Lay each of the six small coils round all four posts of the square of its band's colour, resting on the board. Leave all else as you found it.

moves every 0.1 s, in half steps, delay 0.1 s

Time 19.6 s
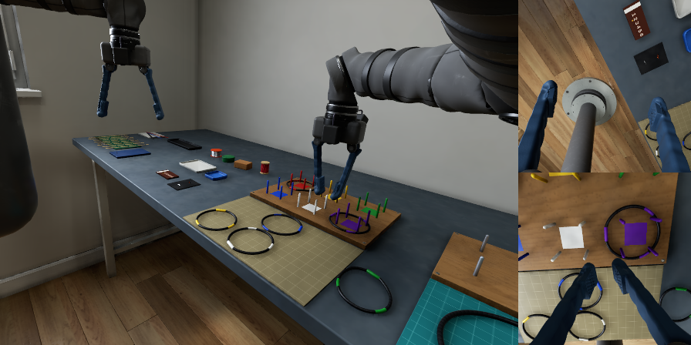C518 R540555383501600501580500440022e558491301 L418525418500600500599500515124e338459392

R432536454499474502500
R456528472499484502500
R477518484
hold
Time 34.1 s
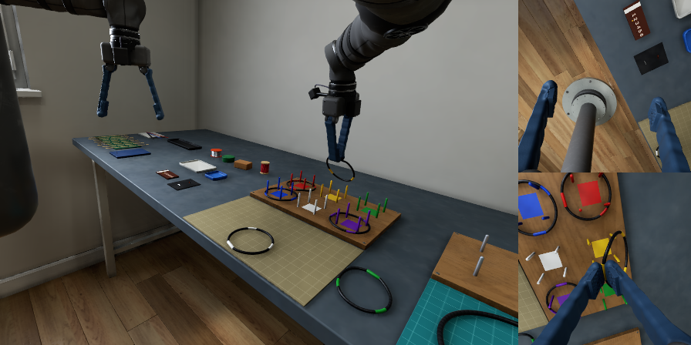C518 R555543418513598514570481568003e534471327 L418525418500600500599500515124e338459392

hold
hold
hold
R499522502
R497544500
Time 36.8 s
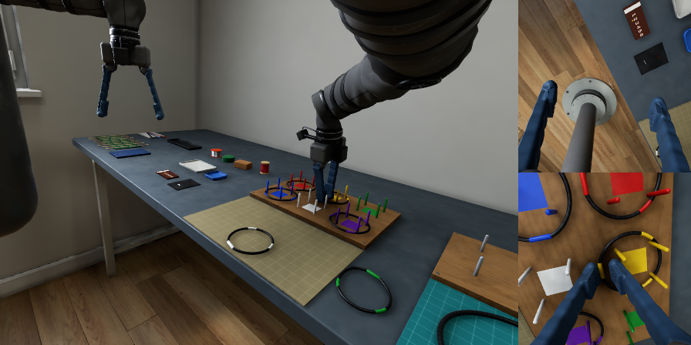C518 R550570412513598513569481570014e538484322 L418525418500600500599500515124e338459392

R481418482500502500500
R462414463498506503500
R435432439497510505500
R413456416494512508500
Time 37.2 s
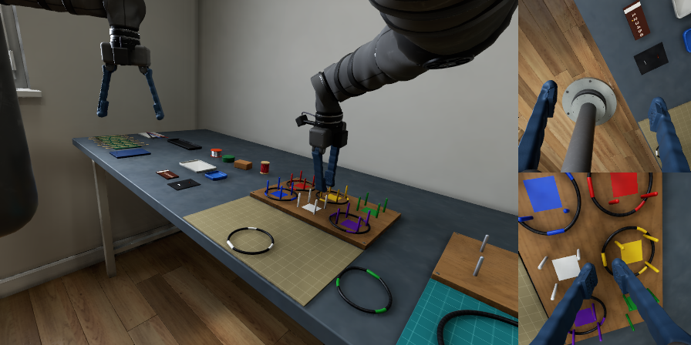C518 R547559409513598513570481569022e543479319 L418525418500600500599500515124e338459392

R396480401493514510500
R390492392493516510500
R385502389492516511500
R385508389492516511500
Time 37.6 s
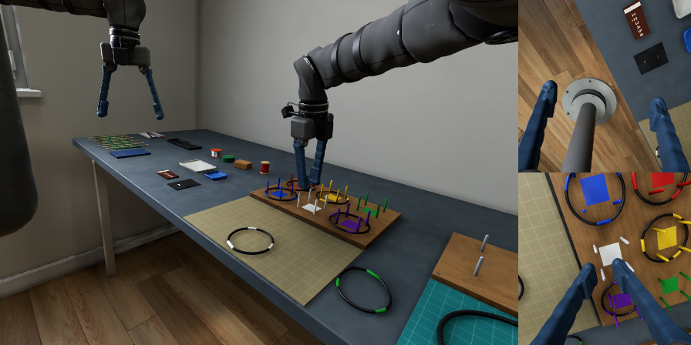C518 R531555395510599511576485564022e552473312 L418525418500600500599500515124e338459392

R384514391490516510500
R384518391490518510500
R384520391490516510500
R387520390490516510500
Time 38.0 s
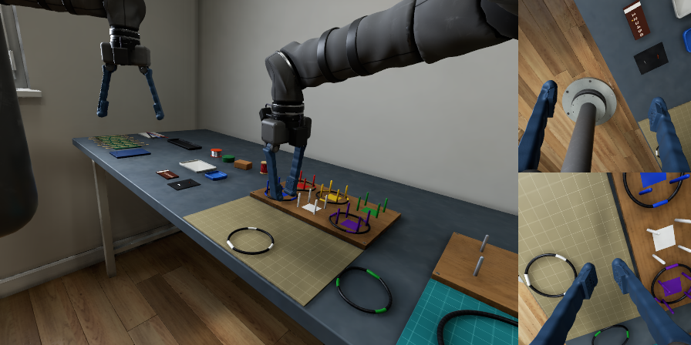C518 R514557378506600506581491558022e556473307 L418525418500600500599500515124e338459392

R390520395491516509500
R396518401491516509500
R411516415493514507500e496534502
R430512433494510505500
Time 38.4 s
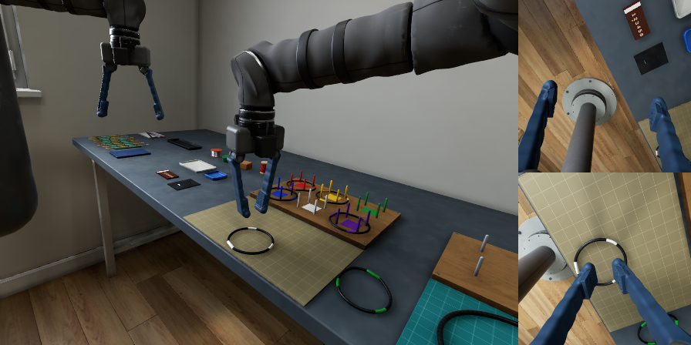C518 R498560363502600502586497551022e557477306 L418525418500600500599500515124e338459392

R455508456
R475504477
hold
hold
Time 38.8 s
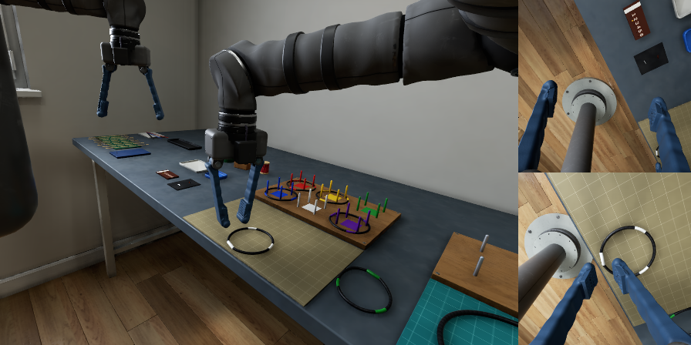C518 R490561356501600500588499548022e556480306 L418525418500600500599500515124e338459392

hold
hold
R503522500500498500500
R504542501500496500500
R506560499500494500500
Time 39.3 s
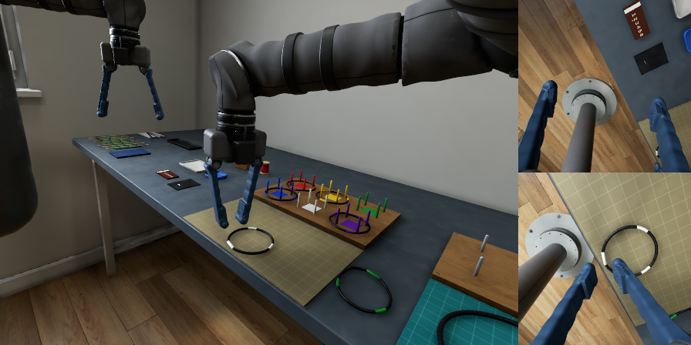C518 R490561356500600500588500548022e556480307 L418525418500600500599500515124e338459392

R504564501
R503558500
R502546501
R501532498
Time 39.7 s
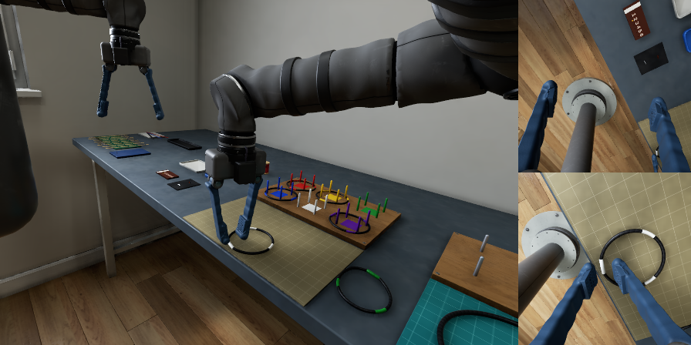C518 R491570356500600500587500550022e555486306 L418525418500600500599500515124e338459392

R500520500502500501478
R500512500
R500514500
hold
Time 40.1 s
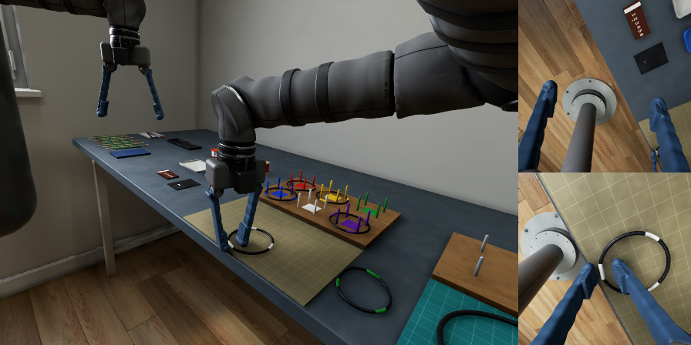C518 R491573355500600500587500550022e555488306 L418525418500600500599500515124e338459392

hold
hold
hold
hold
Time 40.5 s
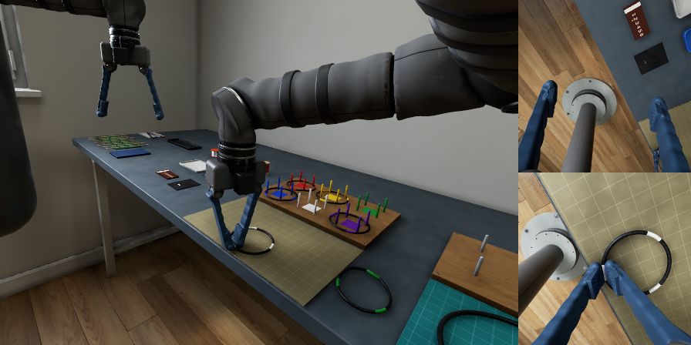C518 R491574356500600500587500550003e555488306 L418525418500600500599500515124e338459392

R504484501
R511454505
R524420515
R539394528500498500500
R556394545498494499500
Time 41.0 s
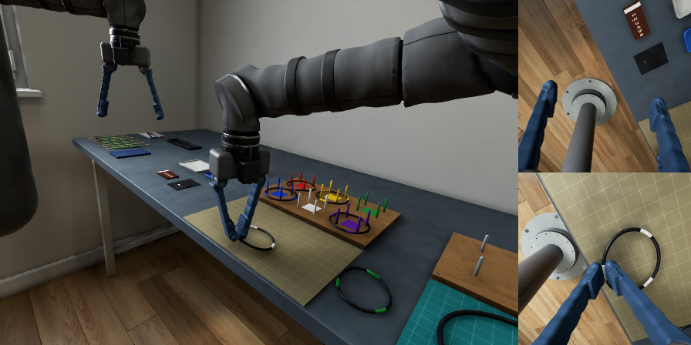C518 R493567357500600501587500550003e556485305 L418525418500600500599500515124e338459392

R572400564498490499500
R584410579498486499500
R591418589500484500500
R593424593500482500500
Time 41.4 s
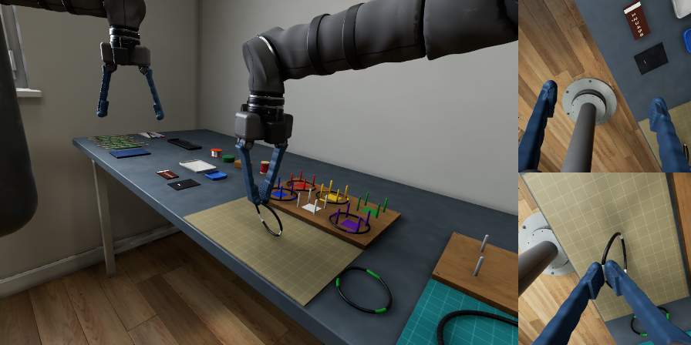C518 R504552366500600500584500555003e558473304 L418525418500600500599500515124e338459392

R596430593500482500500
R599448595500482500500
R600470598501482498500
R598492597503482500500
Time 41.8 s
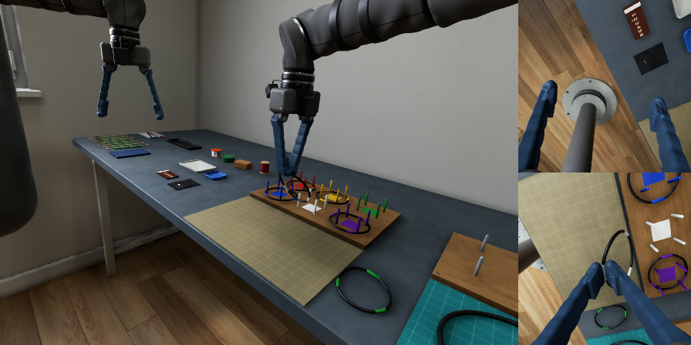C518 R518542380500600499578501562003e556466307 L418525418500600500599500515124e338459392

R594504592503482500500
R582508578503484500500
R567510565502486497500
R543508543
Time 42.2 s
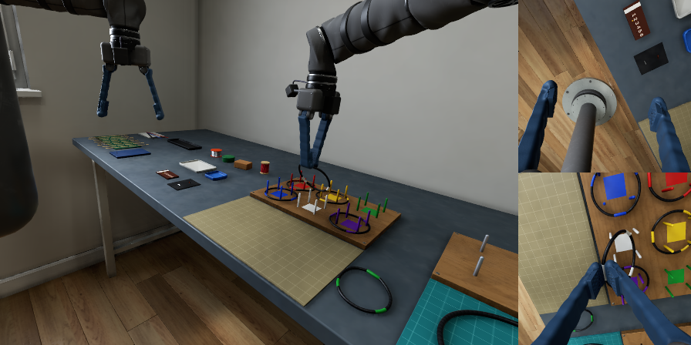C518 R532542394499600499572501569002e551465313 L418525418500600500599500515124e338459392

hold
R509504509501498498500
R503502502
hold
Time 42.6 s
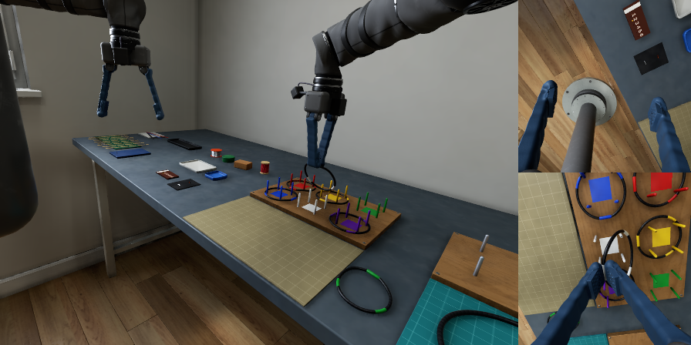C518 R536543398500600500570500571002e547466316 L418525418500600500599500515124e338459392

hold
R503520502
R505538503
R503556500
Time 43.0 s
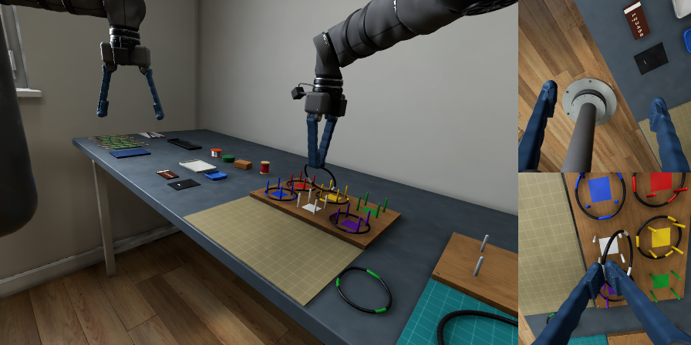C518 R537544398500600500570500571002e547466316 L418525418500600500599500515124e338459392

R493560493
R484556484
R477550477
R472542473
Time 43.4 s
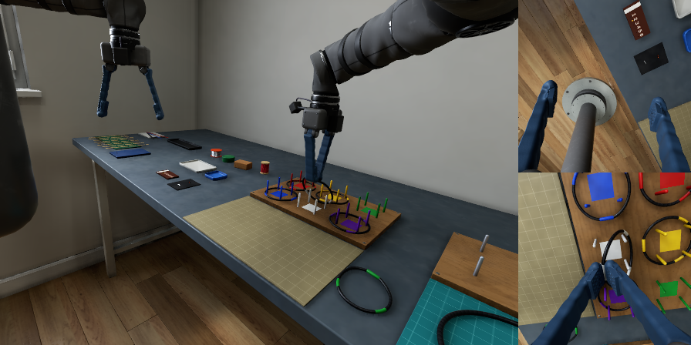C518 R536553397500600500570500571002e547471316 L418525418500600500599500515124e338459392

R472538470
R474534474
R479532478
R484536484
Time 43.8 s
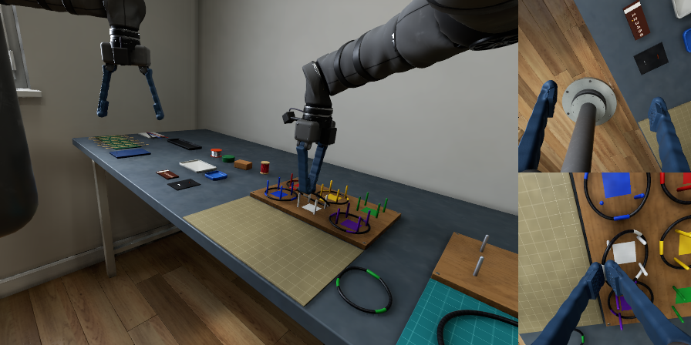C518 R532559393500600500570500571002e550474314 L418525418500600500599500515124e338459392

R489540487
R495544494
R498542499500500500510
R502542501500500500508
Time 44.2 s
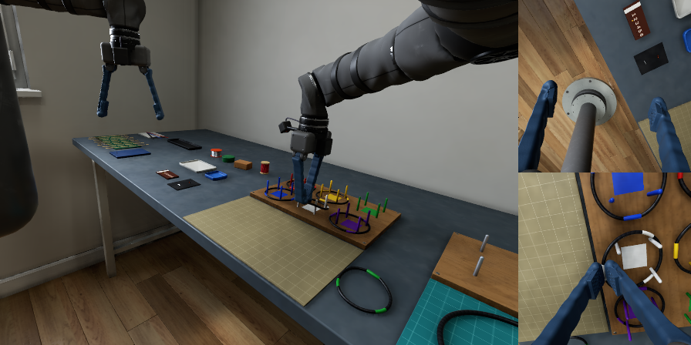C518 R530565391500600500570500571002e550477313 L418525418500600500599500515124e338459392

R502540501
R502530501
hold
hold
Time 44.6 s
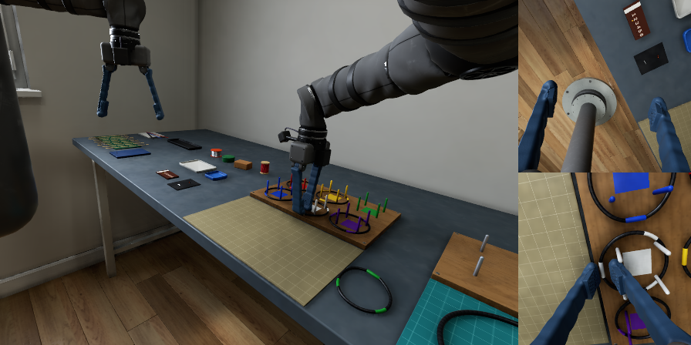C518 R530570391500600500570500571014e549481314 L418525418500600500599500515124e338459392

hold
hold
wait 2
R500474500e505492496
R501448498500502500486
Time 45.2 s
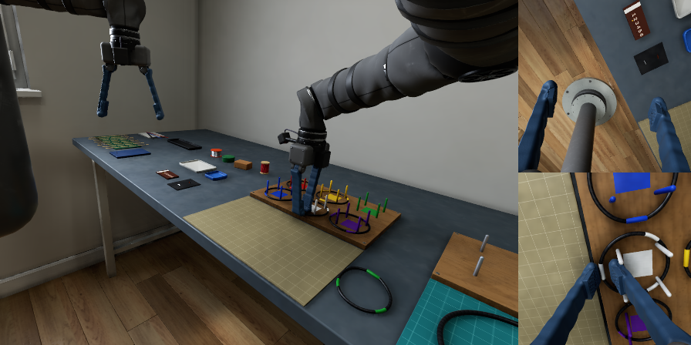C518 R530571391500600500570500571014e549482314 L418525418500600500599500515124e338459392

R505420489500506500500
R510410473500512500500
R521426443500524500500
R529450415499534502500
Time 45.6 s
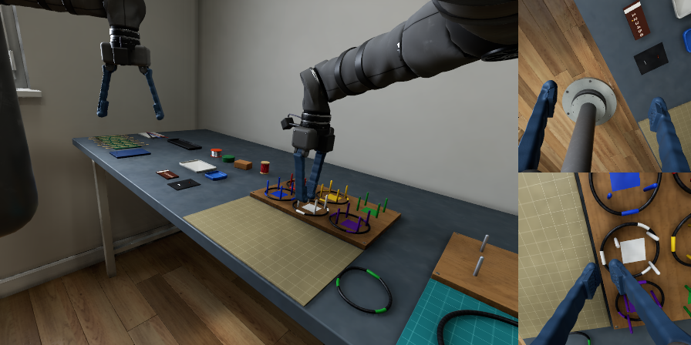C518 R531560389500600501573499569010e552477312 L418525418500600500599500515124e338459392

R535478392499542502500
R538496385499548502500
R539506380499550502500
R540512379499550502500
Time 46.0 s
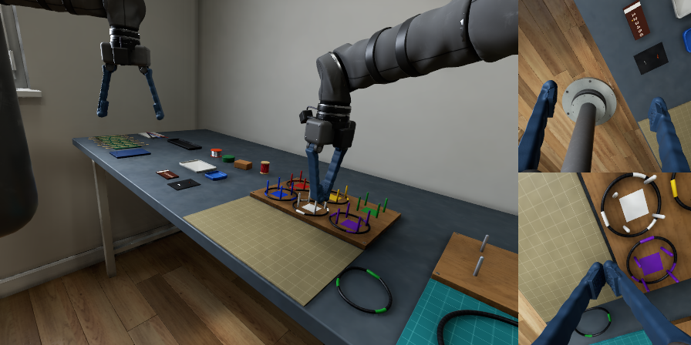C518 R536556374500600501586499551000e562473299 L418525418500600500599500515124e338459392

R540514379497550500500
R540516379497550500500
R540516379497550500500
R540516379497550500500
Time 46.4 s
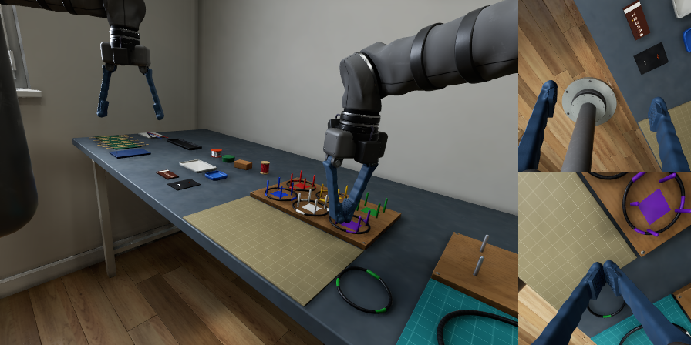C518 R542558356500600501596500527000e571474281 L418525418500600500599500515124e338459392

R536514383499548502500
R535512392500544500500
R530512409500536500500
R522510427498528499500
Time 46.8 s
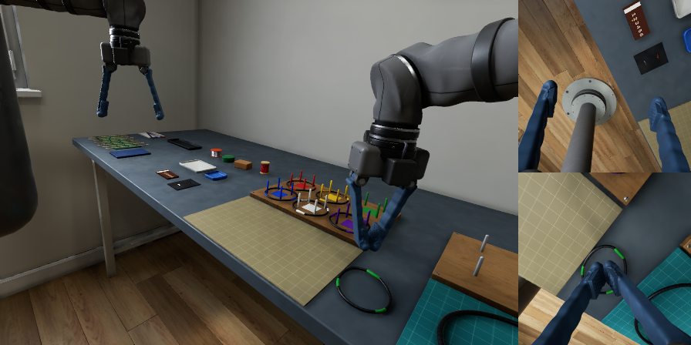C518 R548560338500600501600500502000e575476263 L418525418500600500599500515124e338459392

R515506454497518500500
hold
hold
hold
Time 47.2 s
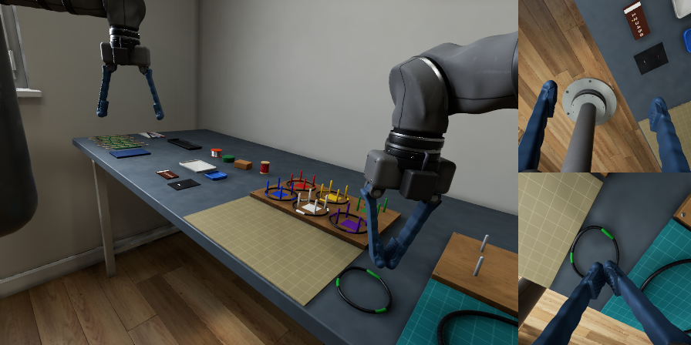C518 R550561331500600500600500492000e576476254 L418525418500600500599500515124e338459392

hold
hold
R500524497
R498548496
R499564494
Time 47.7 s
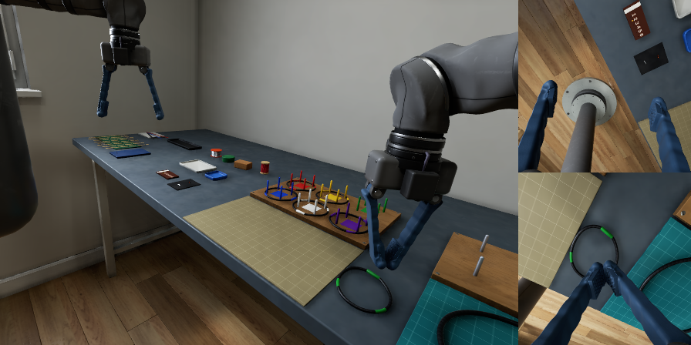C518 R551561331500600500600500492000e576476254 L418525418500600500599500515124e338459392

R500564497
R501556498
R500548500501500498520
R500534500
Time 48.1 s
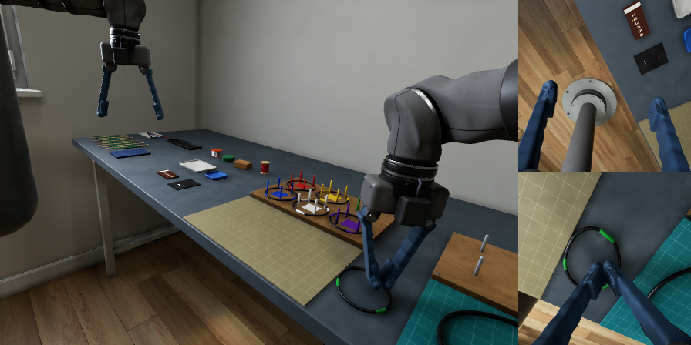C518 R550571330500600499600500492000e576481255 L418525418500600500599500515124e338459392

R502518501501500498540
R503506502
R503500502502500501540
R499502502500498503532
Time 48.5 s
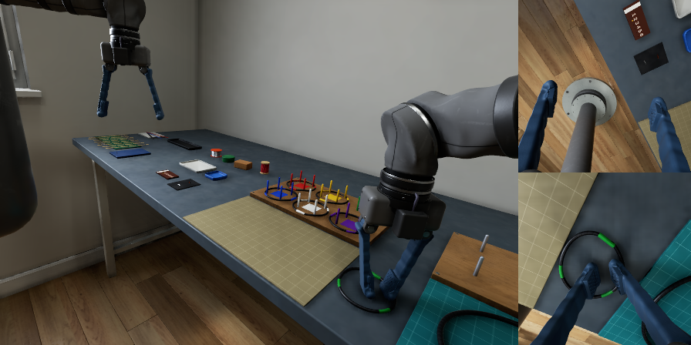C518 R552574330501600500600499491025e576482255 L418525418500600500599500515124e338459392

R498504503500500500523
R502504504
R508504503
R508504503500500500500
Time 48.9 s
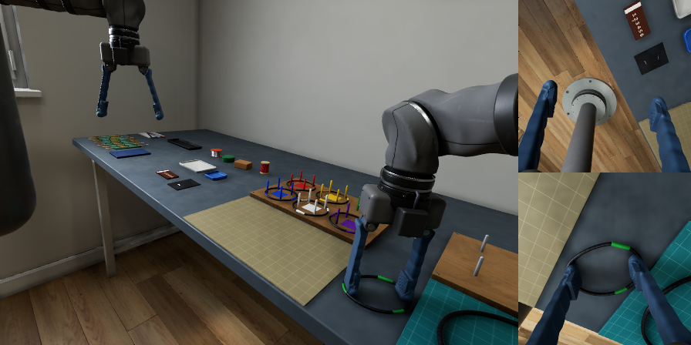C518 R551574330500600500600500492066e576482255 L418525418500600500599500515124e338459392

R505504503
hold
hold
R502504501500500500490
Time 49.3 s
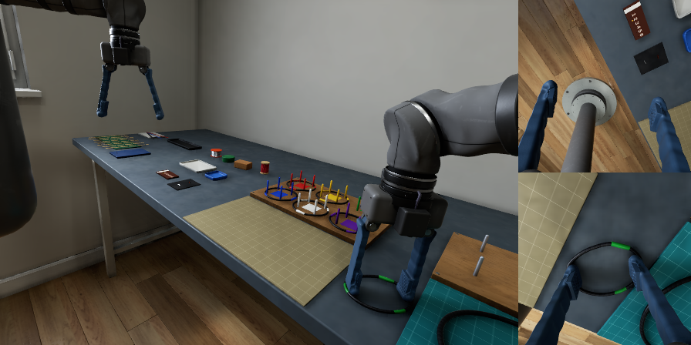C518 R552574331500600500600500492066e576482255 L418525418500600500599500515124e338459392

R502504501500500500490
R502504501500500500490
hold
R500504500500500500478
hold
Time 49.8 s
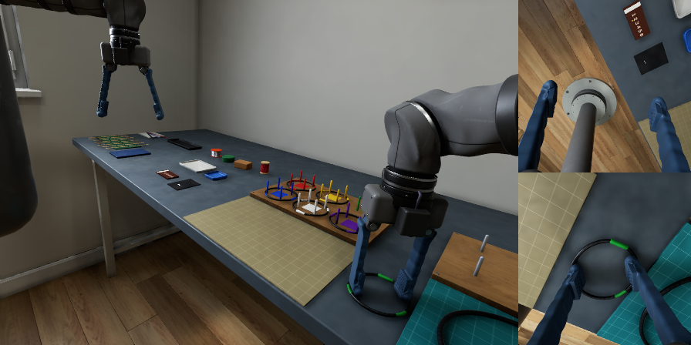C518 R552574331500600500600500492056e576482255 L418525418500600500599500515124e338459392

hold
hold
hold
hold
hold
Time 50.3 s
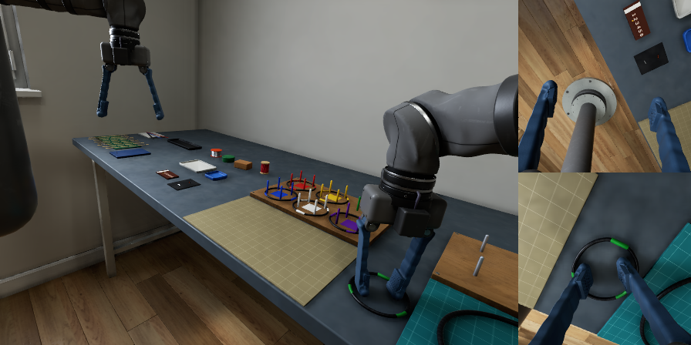C518 R552574331500600500600500492034e576482255 L418525418500600500599500515124e338459392

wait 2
R503500500
R503486500
R503462500500498500500
R502448504500490500500
R504452508500476500500
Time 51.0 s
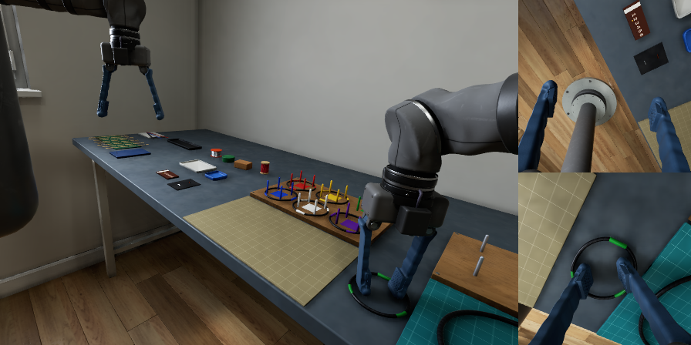C518 R552572331500600500600500492034e576481255 L418525418500600500599500515124e338459392

R508466513500464500488
R511478515500454500500
R512484518500450500500
R513488519500448500500
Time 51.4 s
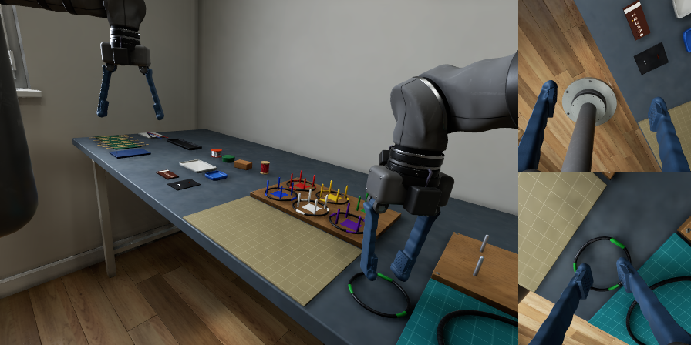C518 R553566332500600500600500507034e576478255 L418525418500600500599500515124e338459392

R513488519500448500500
R514490518500446500500
R514490518500446500500
R514490518500446500500
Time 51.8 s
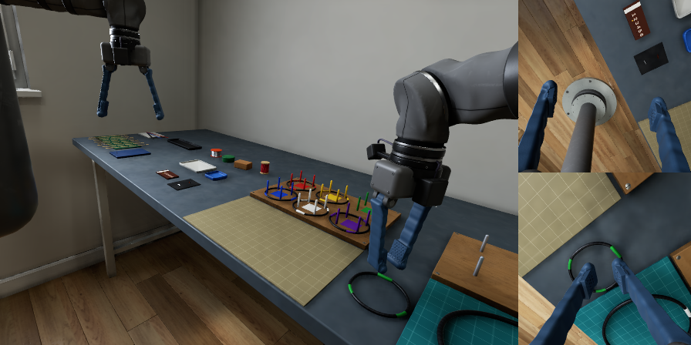C518 R555564335500600500594500534022e576476257 L418525418500600500599500515124e338459392

R513490519500448500500
R512490518500450500500
R511490515500456500500
R509492511500464500500
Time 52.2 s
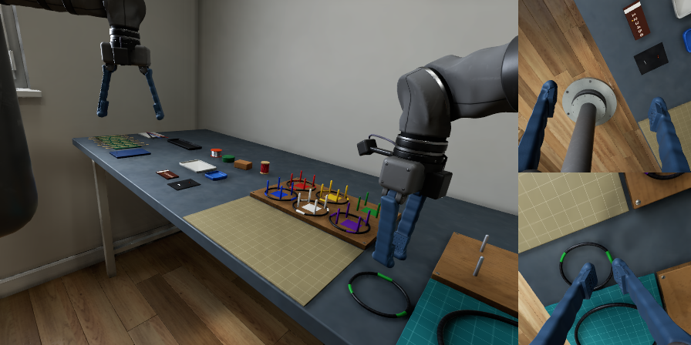C518 R557563338500600500581500559022e576475260 L418525418500600500599500515124e338459392

R507496507500474500500
R504498505
hold
hold
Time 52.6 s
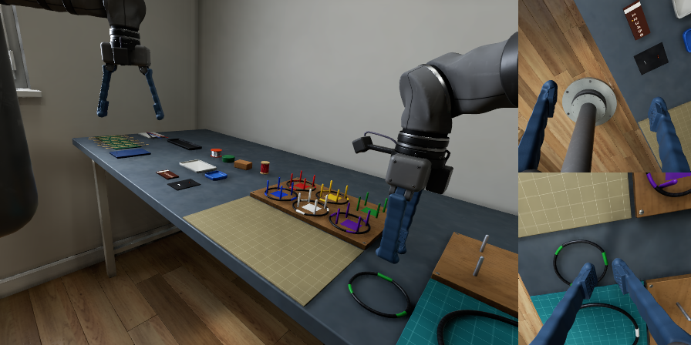C518 R558562339500600500570500572022e576474261 L418525418500600500599500515124e338459392

hold
hold
R498520496500494500500
R496542492500490500500
R495560489500488500500
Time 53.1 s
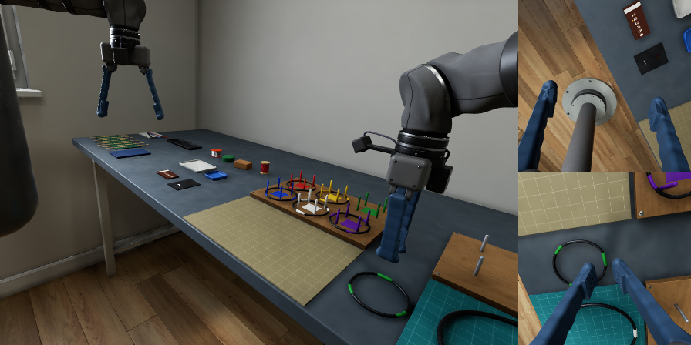C518 R558562339500600500569500573022e576474261 L418525418500600500599500515124e338459392

R497564490500490500500
R499558494
R500548497
R501532498
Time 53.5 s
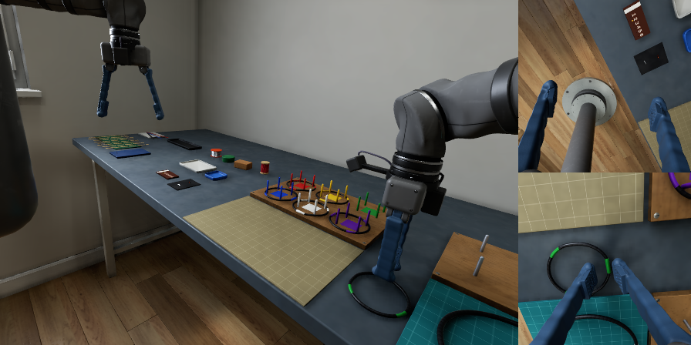C518 R558571338500600500564500576022e576478262 L418525418500600500599500515124e338459392

R500520500500500500478
R500512500
R500514500
hold
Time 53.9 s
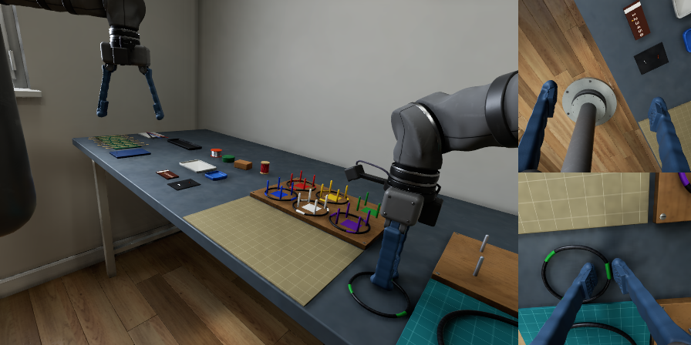C518 R558574338500600500564500577019e575479262 L418525418500600500599500515124e338459392

hold
hold
hold
R497482493e502484494
R493452490
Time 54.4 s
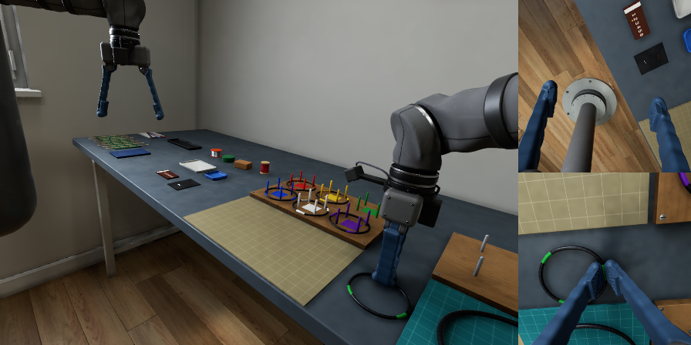C518 R558575338500600500564500577003e575479262 L418525418500600500599500515124e338459392

R486414482500504500500
R479388481500510500500
R486394492500524500500
R494410508499536502500
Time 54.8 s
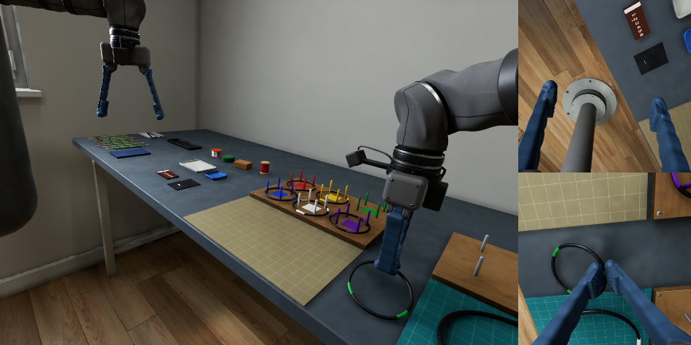C518 R556565336500600501565499576003e576474259 L418525418500600500599500515124e338459392

R504428522497546500500
R508438533497552500500
R511444537498554499500
R512446538500554500500
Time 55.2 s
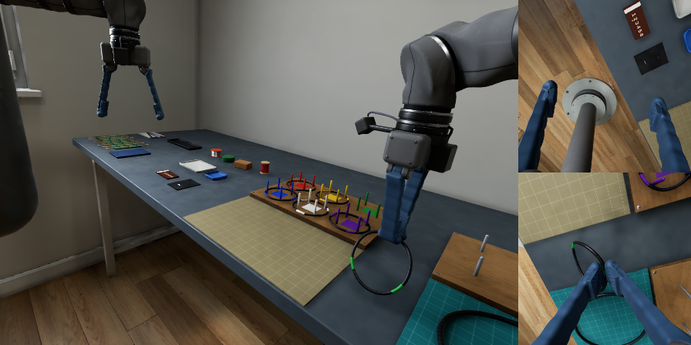C518 R556552338500600500580500560003e576470259 L418525418500600500599500515124e338459392

R512448538500554500500
R513450536500552500500
R512458538500552500500
R512470538501552498500
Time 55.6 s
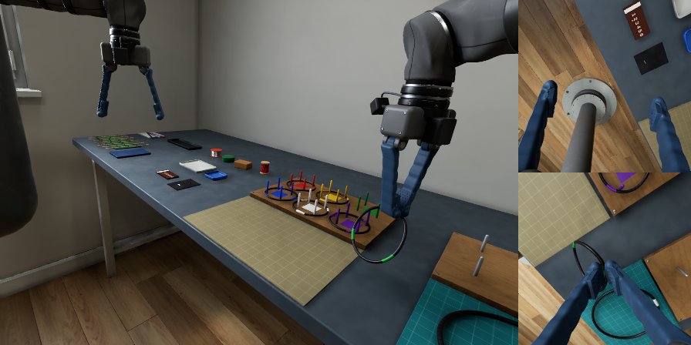C518 R558544344500600500594500535003e575467263 L418525418500600500599500515124e338459392

R512482538501554498500
R513492536501554498500
R513496536501554498500
R512500538501554498500
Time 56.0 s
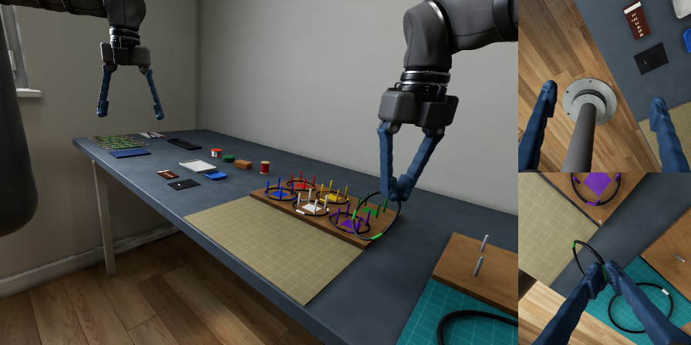C518 R560540350500600500600500508003e575467268 L418525418500600500599500515124e338459392

R512500538501554498500
R512500538503554500500
R513500536503552500500
R513500536502552501500
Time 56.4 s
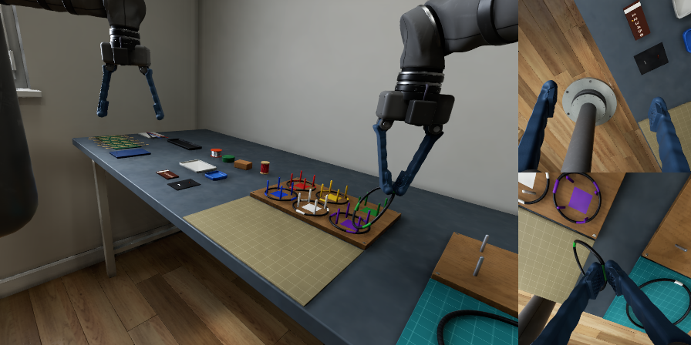C518 R561540356501600500598499479003e573468273 L418525418500600500599500515124e338459392

R512500538500552500500
R512500538500554500500
R512500538501554498500
R513500536501554498500
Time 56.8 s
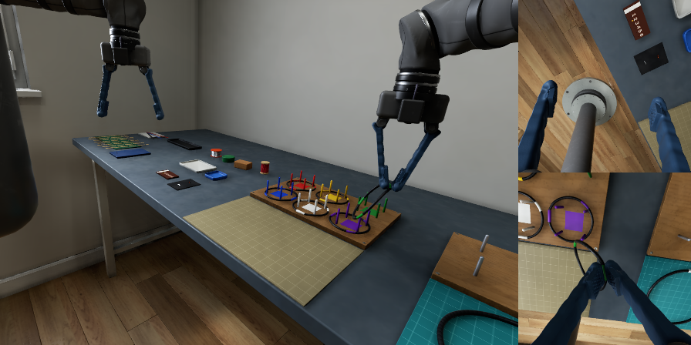C518 R563540361500600500588500453003e572469278 L418525418500600500599500515124e338459392

R512500538503554500500
R512500538503554500500
R512502538503554500500
R513502536501552498500
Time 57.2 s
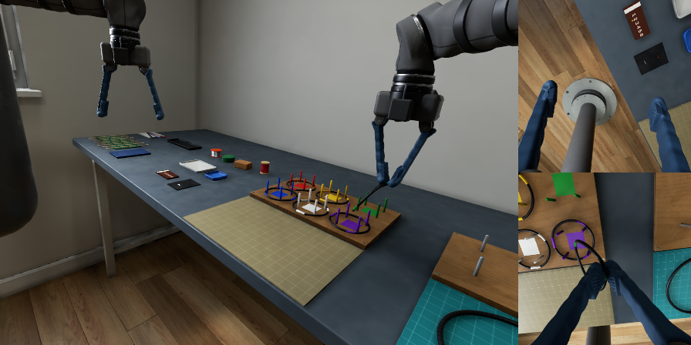C518 R565540367501600501571500430003e570471283 L418525418500600500599500515124e338459392

R512502538503552500500
R512502538503552500500
R512502538503554500500
R513504536503554500500
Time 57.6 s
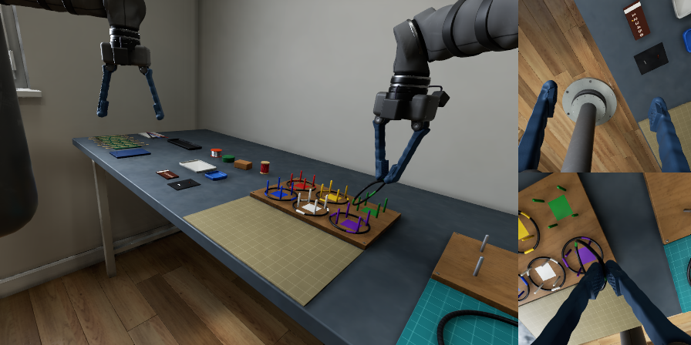C518 R567541373501600502549501413003e568472288 L418525418500600500599500515124e338459392

R512504538503554500500
R513504536503554500500
R512504538503552500500
R513502536503554500500
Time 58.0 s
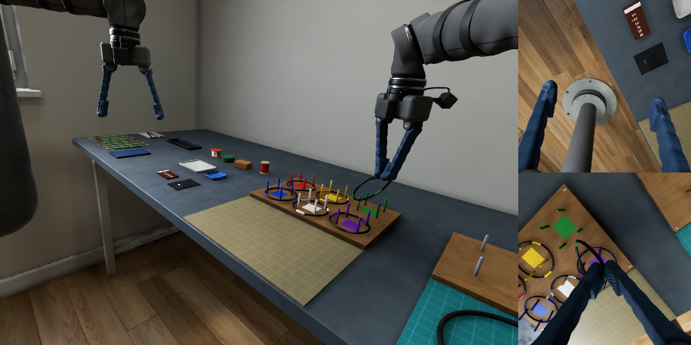C518 R569541378502600502522502402003e565473294 L418525418500600500599500515124e338459392

R511502537503554500500
R513502536503554500500
R512504538503552500500
R513504536503552500500
